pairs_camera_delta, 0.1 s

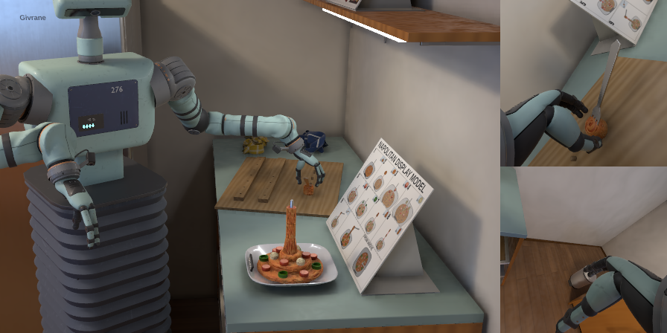R -339 137 1272, -1 95 32, 59 26 -76, 81, tips 13 -10 103, 18 89 104, 3 90 105. L 194 52 2053, -1 95 32, -96 -10 27, 45, tips 12 -10 105, 18 -68 105, 4 -68 105. Base. Camera 752, 0 -95 -32

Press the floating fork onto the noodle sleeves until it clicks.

R: position x=+0 y=+0 z=+0 thumb thumb_x=+0 thumb_y=+0 thumb_z=+0 index index_x=+0 index_y=+0 index_z=+0 | L: position x=+1 y=+13 z=+4 rotation rx=+0.1 ry=-0.1 rz=-0.1 grip=-1 thumb thumb_x=+0 thumb_y=+0 thumb_z=+0 middle middle_x=+0 middle_y=+1 middle_z=+0 | base forward=+0 left=+0 turn_left=+0.0
